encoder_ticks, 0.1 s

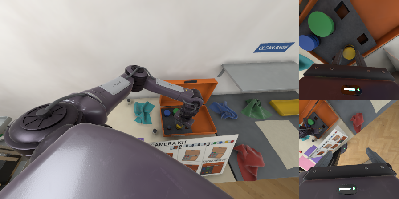R joints 3 146 16 107 -84 58 118, 379 -345 537, 0 0 -100, 0 -100 0, 110. L joints 73 10 -101 78 -72 -14 147, 443 -5 71, 0 -1 -100, -17 -98 1, 39. Torso joints 832. Base. Head 32 54. Camera 115 36 733, 49 31 -81, 52 -85 0
2077,3711,2233,3268,1095,2712,3392,110,2873,2164,903,2937,1226,1893,3723,39,832,0,0,2048,2407,2666

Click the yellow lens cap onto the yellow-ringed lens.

2076,3712,2233,3266,1095,2712,3391,110,2871,2158,898,2930,1225,1887,3726,26,832,0,0,2048,2405,2666
